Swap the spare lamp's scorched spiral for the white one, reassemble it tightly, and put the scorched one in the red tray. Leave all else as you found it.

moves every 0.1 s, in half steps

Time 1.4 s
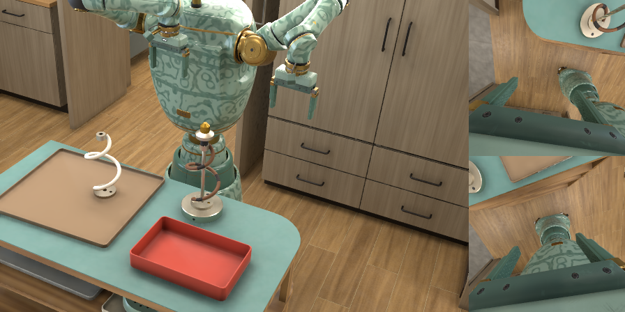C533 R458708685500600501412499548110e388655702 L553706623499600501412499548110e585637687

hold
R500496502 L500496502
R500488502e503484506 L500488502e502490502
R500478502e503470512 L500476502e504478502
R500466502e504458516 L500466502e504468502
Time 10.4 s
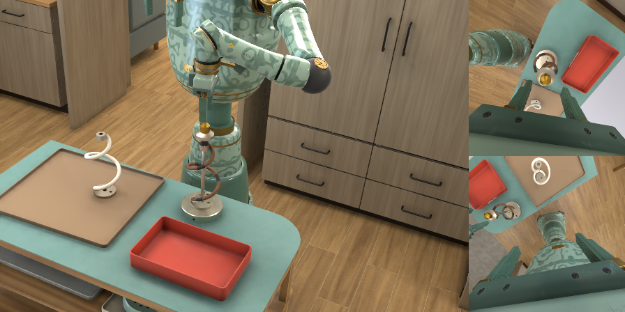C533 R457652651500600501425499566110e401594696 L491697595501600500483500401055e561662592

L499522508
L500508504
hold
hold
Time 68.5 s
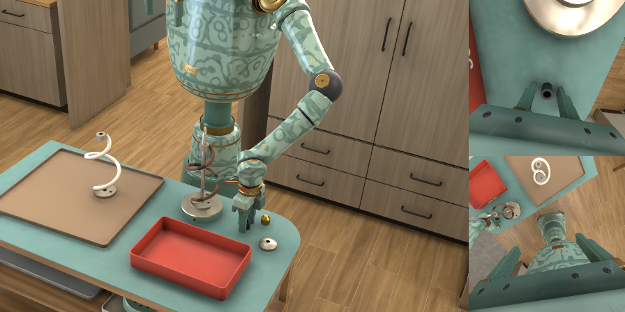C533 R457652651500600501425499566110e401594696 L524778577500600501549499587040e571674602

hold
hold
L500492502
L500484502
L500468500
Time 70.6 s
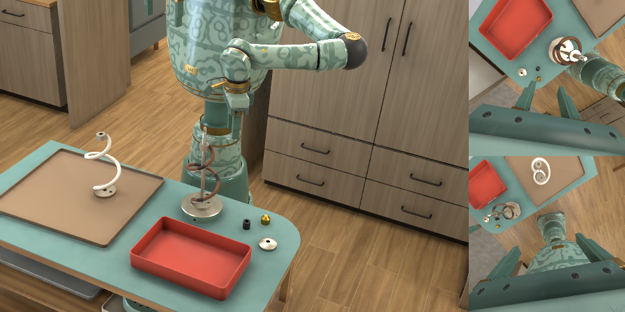C533 R457652651500600501425499566110e401594696 L511703585500600500480500598043e582645598

L432458536502462500500
L420480541502464500500
L416496543500466500500
L437510533500476500500
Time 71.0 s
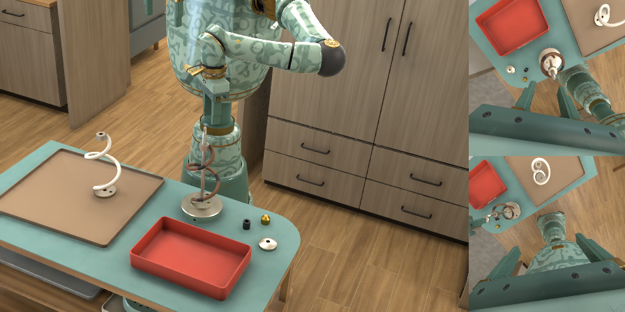C533 R457652651500600501425499566110e401594696 L493698594500600500454500589043e568648591

L470520517
L493520507502496502500
hold
hold
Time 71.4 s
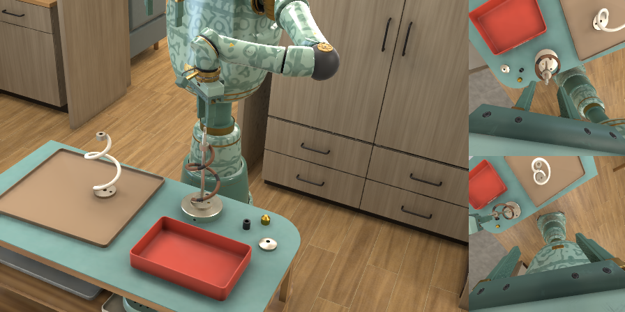C533 R457652651500600501425499566110e401594696 L491701595500600501451499587043e564650590

hold
hold
hold
hold
hold
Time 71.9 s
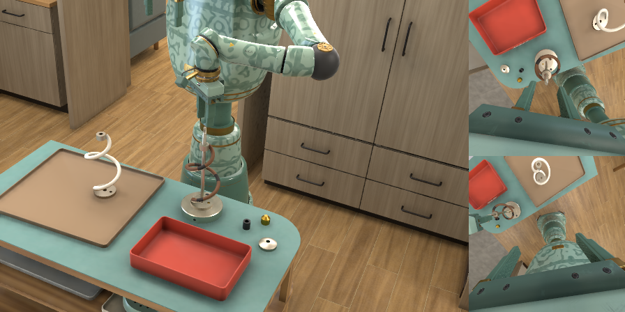C533 R457652651500600501425499566110e401594696 L491701595500600501451499587043e564650590

L500510500498500500500
L502522500
L502534500
L502540500498500500500
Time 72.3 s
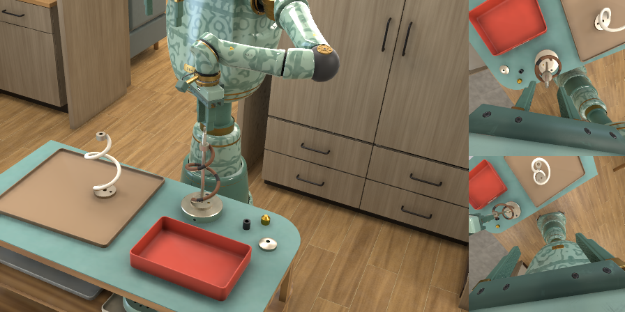C533 R457652651500600501425499566110e401594696 L492705595500600500451500587043e564652590

L500544502
L500544500
L500542500
L500542502
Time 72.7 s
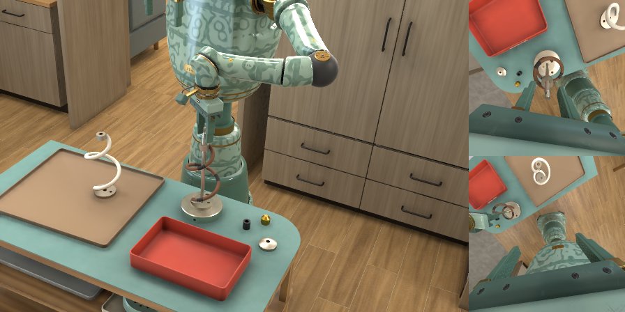C533 R457652651500600501425499566110e401594696 L491715595500600500451500587043e564657592

L500540502
L502534500
L500524500
L500514500
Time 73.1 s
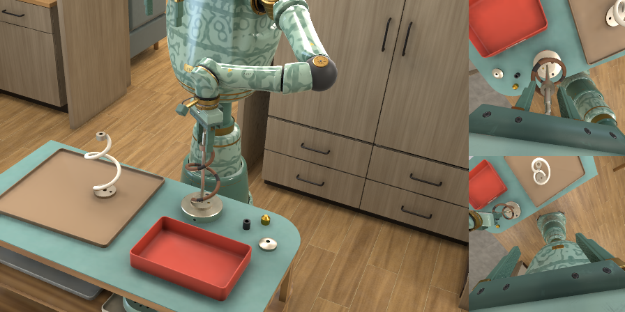C533 R457652651500600501425499566110e401594696 L492722595500600500451500587043e564660593

L500506502
L500502502
hold
hold
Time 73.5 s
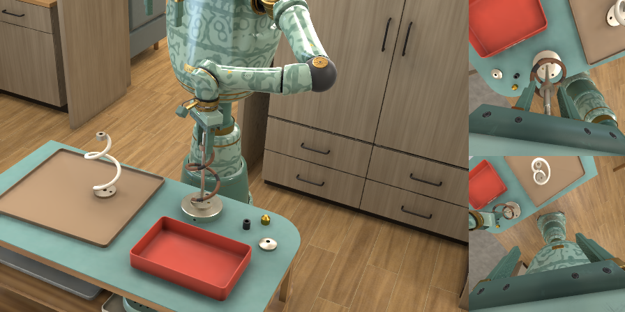C533 R457652651500600501425499566110e401594696 L492723595500600500451500587043e564660593

L500500500500500500472
hold
hold
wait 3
L500490500
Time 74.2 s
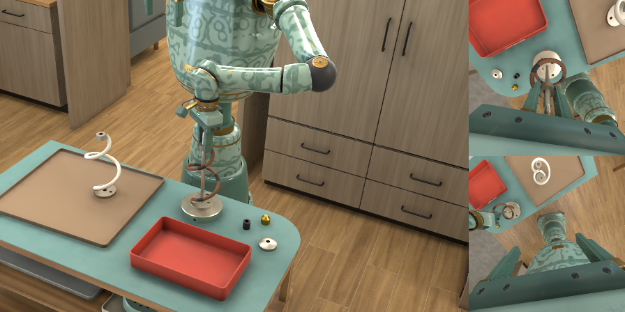C533 R457652651500600501425499566110e401594696 L492723595500600500451500587026e564660593

L500480500
L500462500
L500448502
L500440502
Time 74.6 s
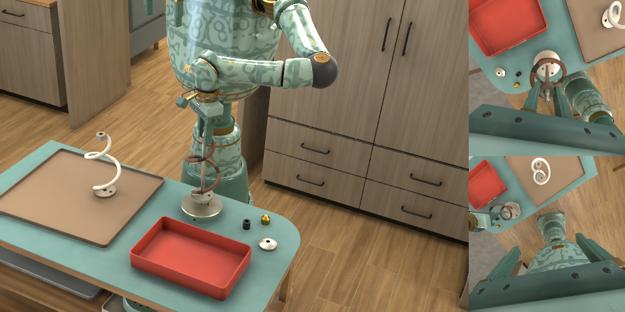C533 R457652651500600501425499566110e401594696 L492715595500600500451500587026e564657592

L500436500
L500434500
L500434500
L500436500
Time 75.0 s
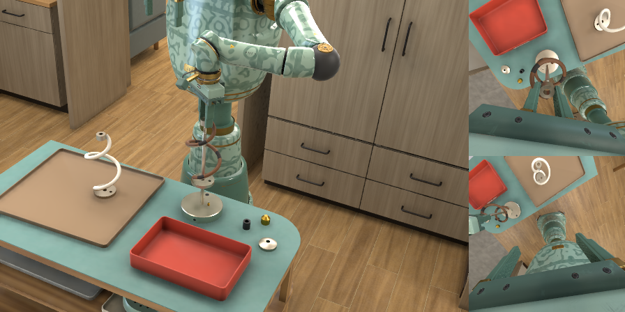C533 R457652651500600501425499566110e401594696 L492701595500600500451500587026e564651590

L500436502
L500436502
L498434500
L498436500
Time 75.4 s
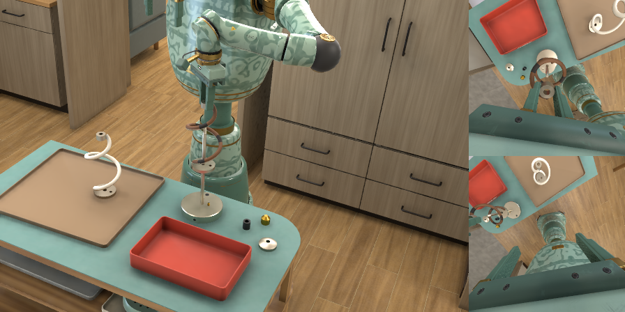C533 R457652651500600501425499566110e401594696 L492688595500600500451500587026e564644589

L498436500
L500436500
L500434500
L500436502
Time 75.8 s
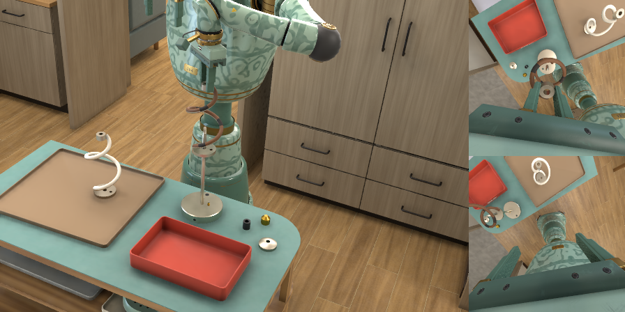C533 R457652651500600501425499566110e401594696 L492674595500600500451500587026e562637588

L500436502
L500436502
L500436500
L498436500
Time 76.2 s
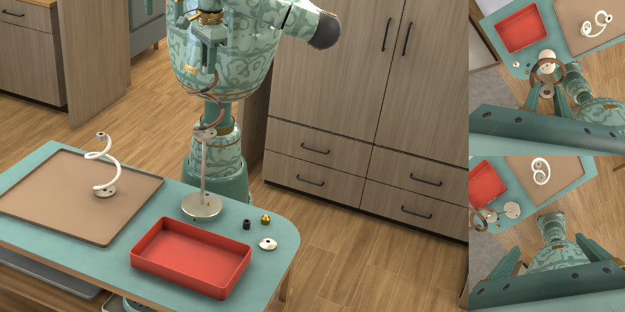C533 R457652651500600501425499566110e401594696 L492661595500600500451500587026e561629588

L498436500
L499438494500498500500e497452506
L500446482500496500500e499454508
L499464454500492500500e501464508
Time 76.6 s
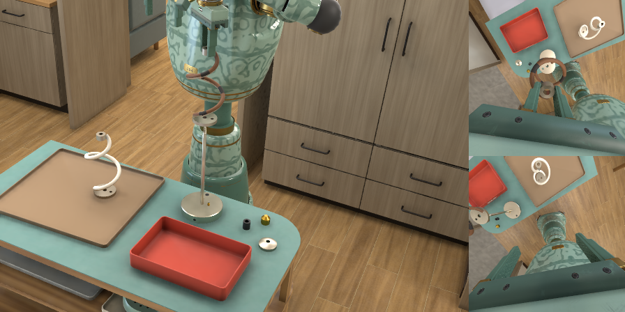C533 R457652651500600501425499566110e401594696 L491649592500600500450500586026e560619589

L498484426500488500500e498478504
L498506408500484500500e494498499
L498526406498482500500
L498548414498482500500
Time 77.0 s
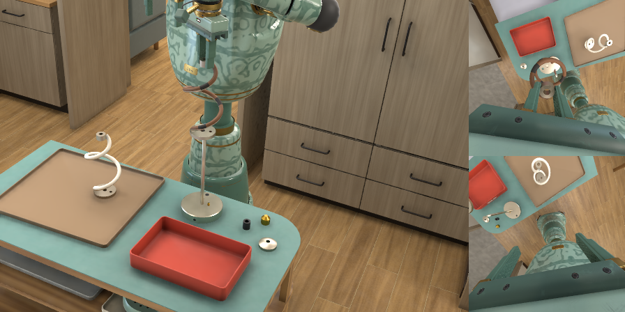C533 R457652651500600501425499566110e401594696 L491652574500600500440500580026e559618589

L500562424498482500500
L499578434498482500500
L499590440498482500500
Re500500500 L500596442498482500500e487558491
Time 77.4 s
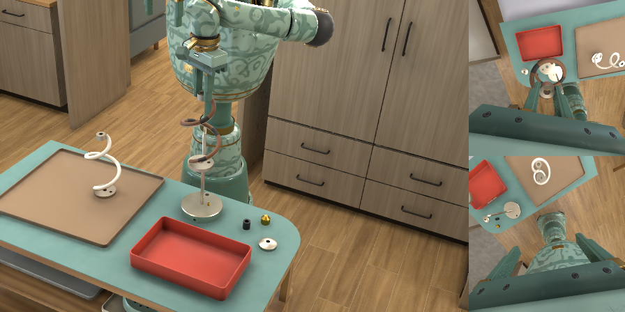C533 R457652651500600501425499566110e401594696 L490668560500600500430500572026e556627587

L500598442498480500500
L500598444500480500500
L500596444500482500500
L498596446498484500500
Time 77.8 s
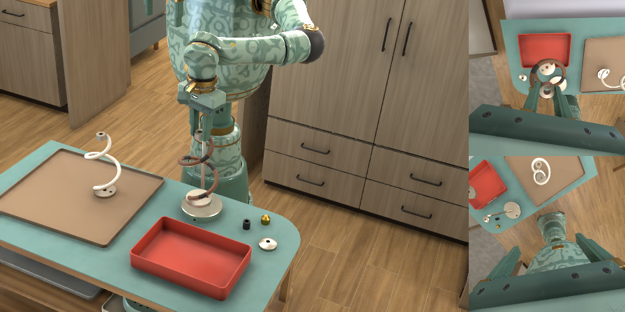C533 R457652651500600501425499566110e401594696 L489688548500600501421499561026e552637586

L499594452498484498500
L500588466498488498500
L500580480498494500500
L501562492
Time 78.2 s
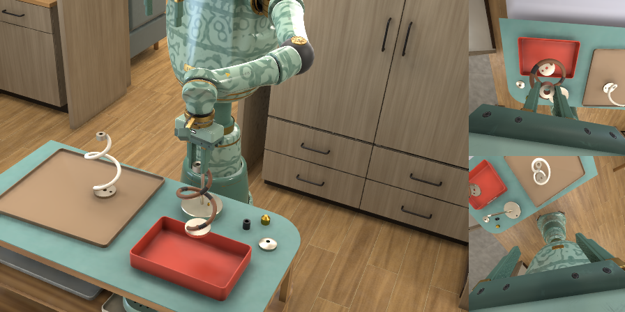C533 R457652651500600501425499566110e401594696 L489706541500600500417500556026e547646586

L502542500
L500520502
L500506502
hold
hold
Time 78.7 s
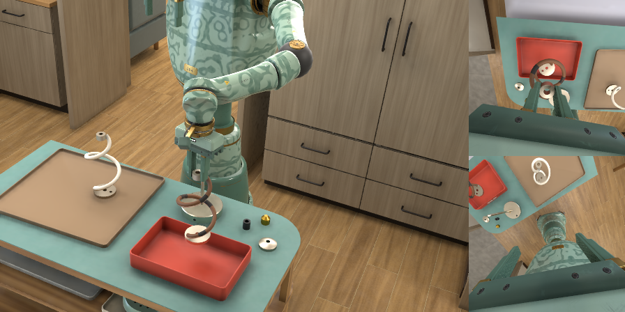C533 R457652651500600501425499566110e401594696 L489710541500600500417500556026e546648586

hold
L500514502498498500500
L500530502494498503500
L500548502494500503500
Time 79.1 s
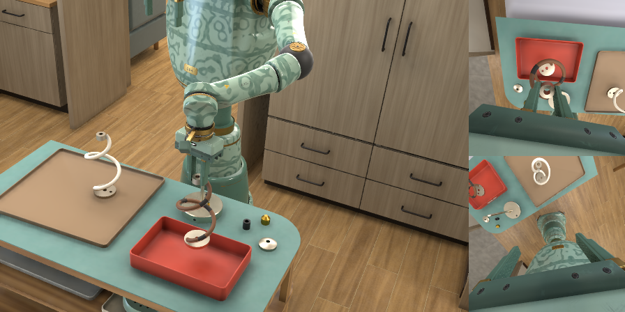C533 R457652651500600501425499566110e401594696 L489714541499600497416501555026e547650587

L502556500496502502500
L502556502
L500550502498500500500
L500538502
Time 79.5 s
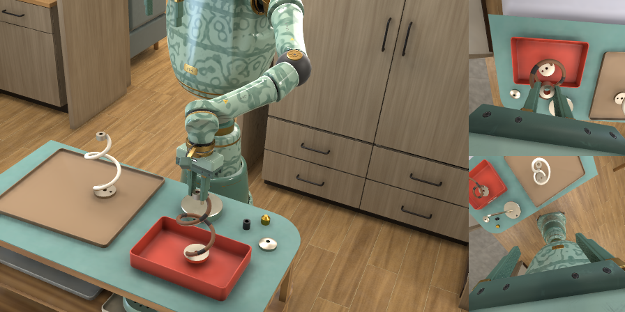C533 R457652651500600501425499566110e401594696 L489726541498600496417501555026e546655588

L500526502
L500514500
L500506500
L500504502
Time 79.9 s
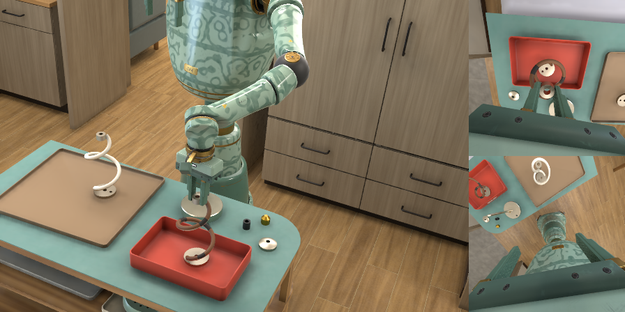C533 R457652651500600501425499566110e401594696 L489728541498600496417501555026e545657588

hold
hold
L500500500
hold
hold
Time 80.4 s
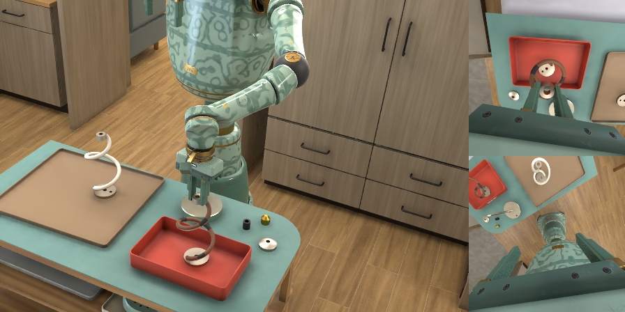C533 R457652651500600501425499566110e401594696 L489728541498600496417501555026e545657588

hold
L500498500
hold
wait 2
L500498502500500500519
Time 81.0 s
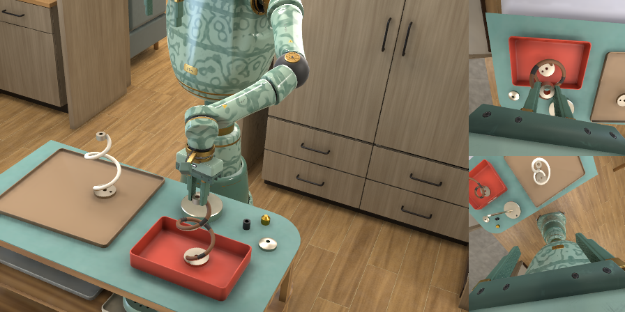C533 R457652651500600501425499566110e401594696 L489728541498600496417501555026e545657588

hold
hold
hold
hold
L500496500
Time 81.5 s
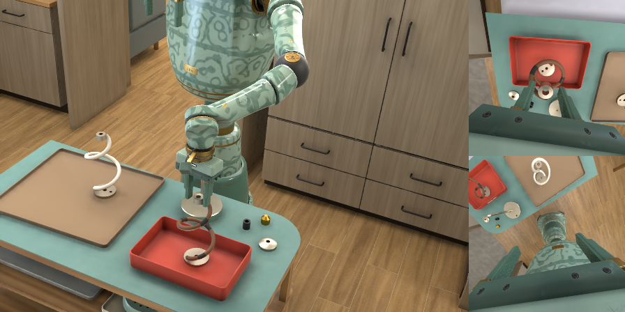C533 R457652651500600501425499566110e401594696 L489728541498600496417501555045e545657588

L500490502
L500474502
L500452502
L496440504
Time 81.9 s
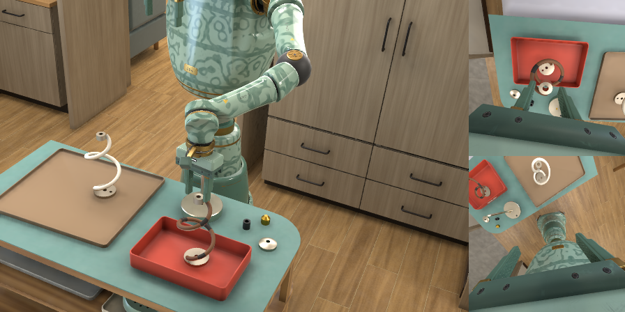C533 R457652651500600501425499566110e401594696 L489723541498600496417501555045e547654588

L489440511500502500500
L476452523500504500500
L460466537502508500500
L444482555502512498500
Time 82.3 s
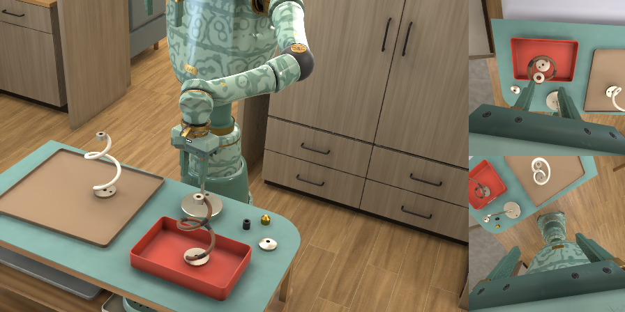C533 R457652651500600501425499566110e401594696 L485713546498600496418501558045e547651587

L429492566502514498500
L422498573502516500500
L420500575502516500500
L422502575500516500500
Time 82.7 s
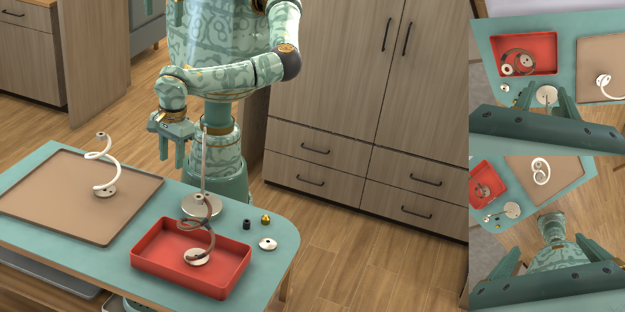C533 R457652651500600501425499566110e401594696 L469712560499600497425501566045e538651587

L420502575500516500500
L420500575502518498500
L420500575502518498500
L420500575502516500500
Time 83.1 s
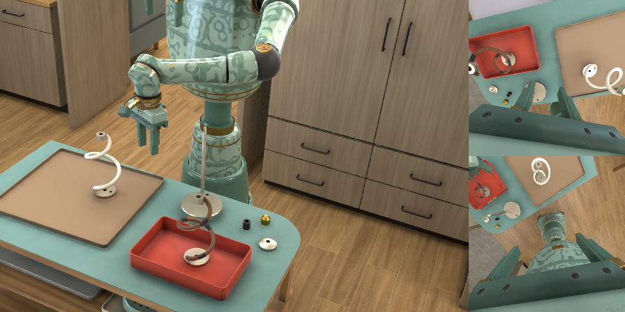C533 R457652651500600501425499566110e401594696 L453712576500600497434502575045e525652588

L420502575502516500500
L422502575502516500500
L422500575502516500500
L420500575500516500500
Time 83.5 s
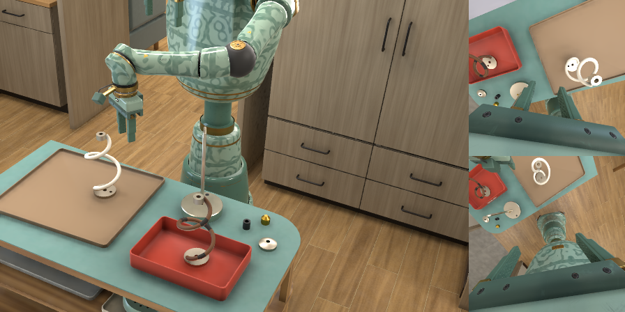C533 R457652651500600501425499566110e401594696 L436713592500600499443501582045e509653594

L420500575500516500500
L422502573500516500500
L425502571502516502500
L444510555502512502500
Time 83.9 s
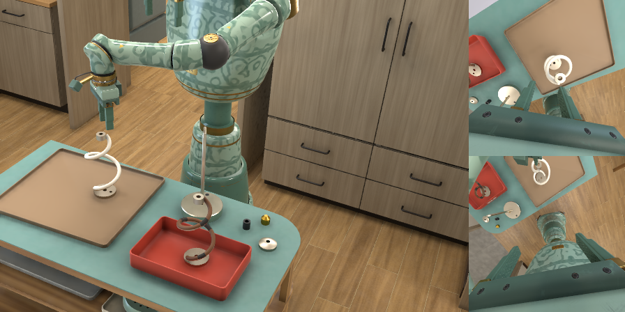C533 R457652651500600501425499566110e401594696 L422713605501600499452501588045e492654604

L469522530500506502500
L489522511
hold
L502502500500500500500
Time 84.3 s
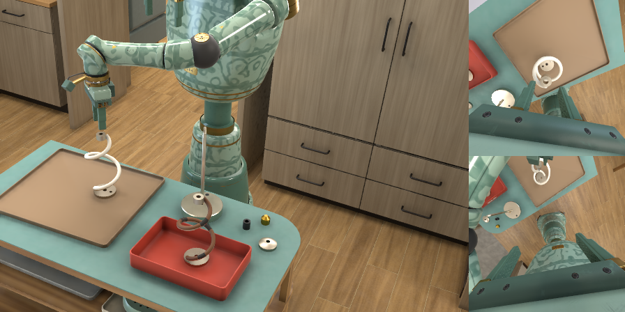C533 R457652651500600501425499566110e401594696 L416717611500600500456500590045e488656609

hold
hold
hold
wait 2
L500500500
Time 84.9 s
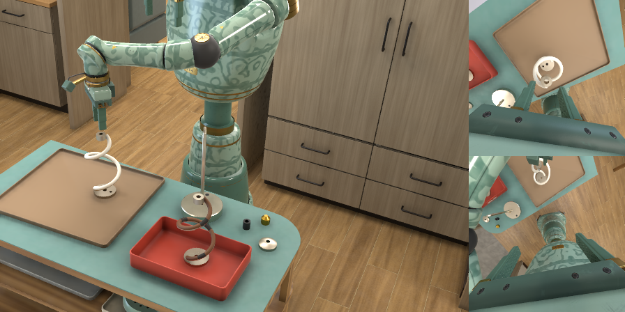C533 R457652651500600501425499566110e401594696 L416717611500600500456500590045e488656609

L500508500
L502520500502500500500
L502530498
L502536498
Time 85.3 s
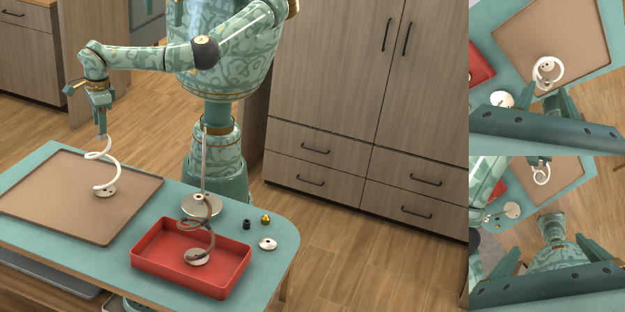C533 R457652651500600501425499566110e401594696 L416721611500600501456500590045e488658610

L500536502
L500532502
L500522502
L502514500
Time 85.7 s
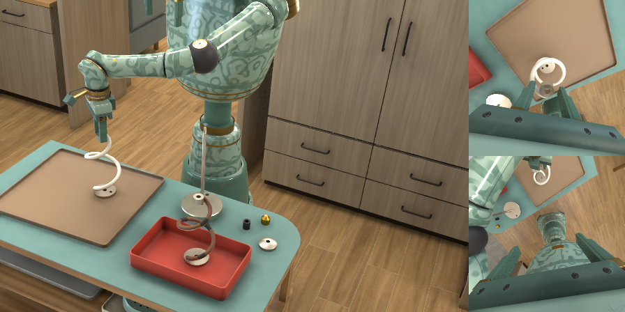C533 R457652651500600501425499566110e401594696 L416728611500600501456500590045e488661612

hold
hold
hold
L500500500500500500470
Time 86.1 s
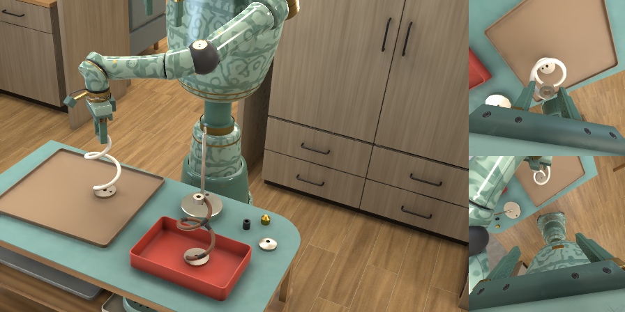C533 R457652651500600501425499566110e401594696 L416728611500600501456500590045e488661612

hold
hold
hold
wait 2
L500490502
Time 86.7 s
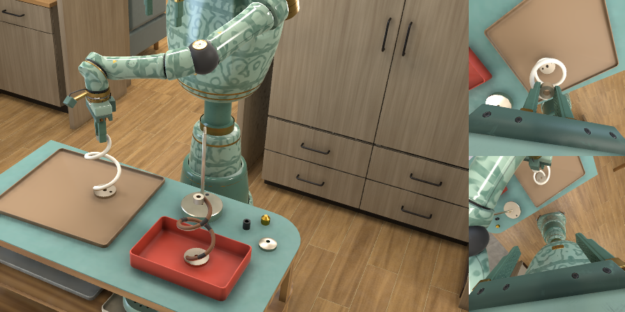C533 R457652651500600501425499566110e401594696 L416728611500600501456500590026e488661612

L500478502
L500458500
L502442500
L506430499
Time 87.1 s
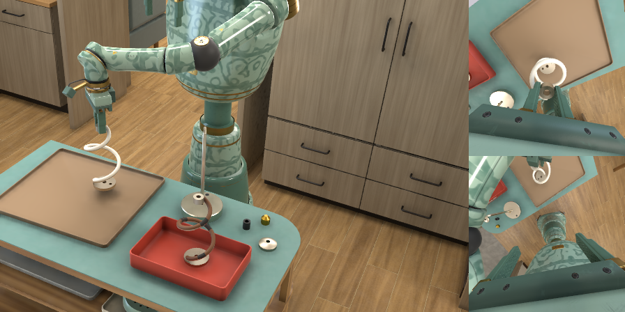C533 R457652651500600501425499566110e401594696 L416719611500600500456500590026e488658610

L510424499e513456472
L522418496
L536414494
L549410491500498500500
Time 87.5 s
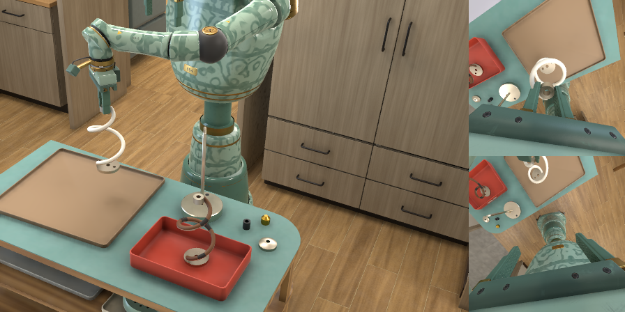C533 R457652651500600501425500566110e401594696 L422702610500600500456500590026e493649602

L557408490
L559406489
L559406489502498500500
L559406489
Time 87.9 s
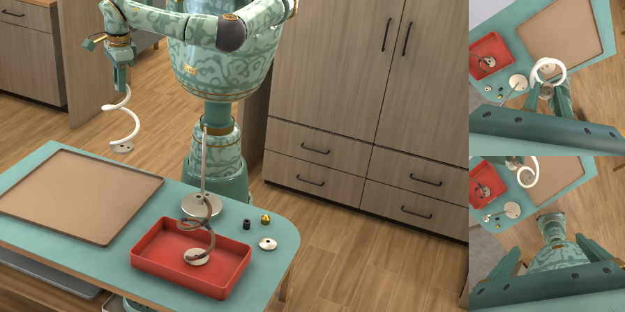C533 R457652651500600501425500566110e401594696 L434683607500600501454499589026e504637594

L561406489500498498500
L561406489500498498500
L561408489
L563412489500498500500
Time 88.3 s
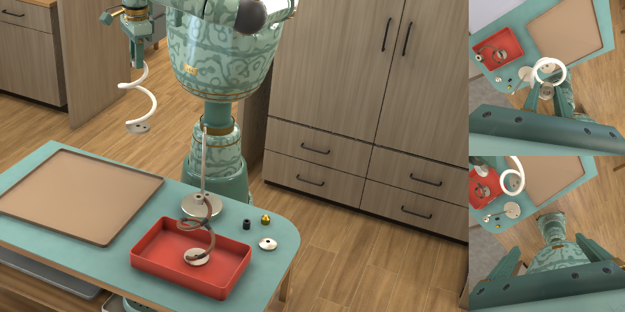C533 R457652651500600501425499566110e401594696 L446664605500600500454500589026e515623590

L567420487
L575434486500498500500
L583450485e578472493
L593468482500498498500e586488493
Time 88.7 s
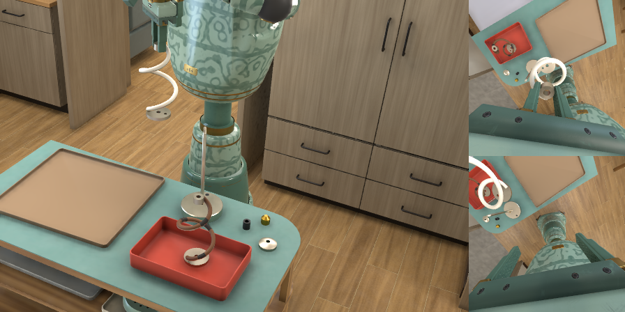C533 R457652651500600501425500566110e401594696 L462652601500600500453500588026e530614589

L595482481e590500494
L577494485
L553498490502498500500
L526500495
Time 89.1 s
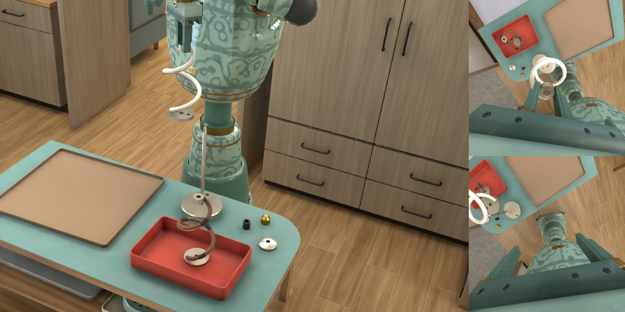C533 R457652651500600501425499566110e401594696 L477651598500600501452500588026e545614588

L508500499
hold
hold
hold
L508498501
